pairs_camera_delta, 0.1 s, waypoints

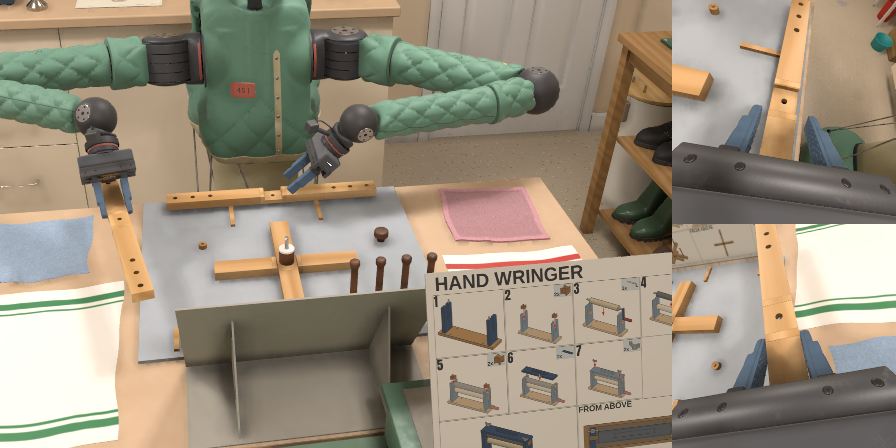R -450 -29 1676, 27 93 -23, -93 19 -32, 40. L -104 -101 1911, -75 61 27, -17 -56 81, 54. Base. Camera 1060, 3 -82 -56

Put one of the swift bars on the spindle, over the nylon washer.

R: position x=-1 y=-1 z=+0 rotation rx=-0.2 ry=-0.3 rz=-0.3 grip=-10 | L: position x=-3 y=+17 z=+11 rotation rx=+0.0 ry=+0.0 rz=-0.1 | base forward=-1 left=+0 turn_left=+0.0
